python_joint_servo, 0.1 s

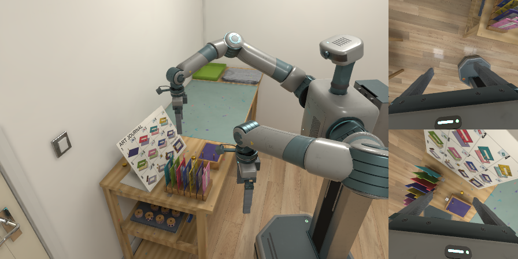R joints 122 20 -131 75 -52 74 -142, 713 -178 286, 0 0 -100, 0 -100 0, 128. L joints 141 53 -134 125 113 -75 57, 473 313 288, 0 0 -100, 0 -100 0, 128. Torso joints 711. Base. Camera 623 993 1013, 1 -84 -55, -100 1 -4
right.servo_j([2.122, 0.349, -2.288, 1.302, -0.916, 1.286, -2.477])
right.gripper.move(0.128)
left.servo_j([2.456, 0.932, -2.340, 2.175, 1.977, -1.308, 0.992])
left.gripper.move(0.128)
torso.move(0.711)
base.move(0.000, 0.000, 0.000)

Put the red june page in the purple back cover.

right.servo_j([2.124, 0.353, -2.288, 1.308, -0.917, 1.284, -2.476])
left.servo_j([2.458, 0.930, -2.339, 2.179, 1.977, -1.308, 0.997])
base.move(0.011, 0.007, 0.000)
